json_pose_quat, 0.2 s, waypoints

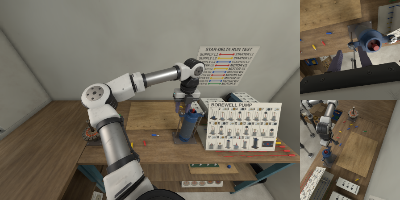R 679 -48 266, 1 1 -100, 28 -96 -1, 42. Base. Camera 255 21 623, 78 19 -59, 24 -97 0
{"arm": {"position": [0.679, -0.048, 0.266], "rotation": [0.004, -0.990, -0.144, -0.003], "gripper": 0.042}, "base": [0.000, 0.000, 0.000]}

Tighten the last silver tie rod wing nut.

{"arm": {"position": [0.684, -0.054, 0.268], "rotation": [0.004, -0.966, -0.258, -0.003], "gripper": 0.020}}
